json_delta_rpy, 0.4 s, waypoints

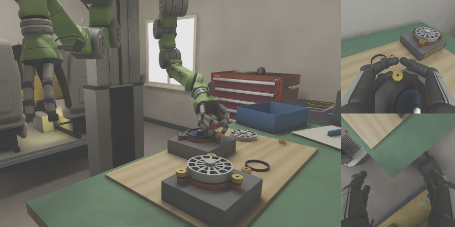R 357 -502 235, 15 2 -99, 78 -61 11, 126, tips 18 -74 147, 18 74 147, -18 74 147, -18 -74 147. L 494 -34 116, 76 -44 -48, -50 -86 0, 0, tips 18 10 143, 18 -6 142, -18 -18 146, -18 17 146. Base. Camera 907 -726 351, -65 72 -23, 74 67 1

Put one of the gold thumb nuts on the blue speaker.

{"right": {"position": {"x": -0.1, "y": 0.1, "z": 0.2}}, "left": {"position": {"x": 0.3, "y": 0.5, "z": -7.0}, "thumb": {"thumb_x": 0.0, "thumb_y": 0.7, "thumb_z": 0.5}, "index": {"index_x": 0.0, "index_y": -0.9, "index_z": 0.4}, "middle": {"middle_x": 0.0, "middle_y": 12.8, "middle_z": -4.3}, "ring": {"ring_x": 0.0, "ring_y": -12.1, "ring_z": -4.2}}}
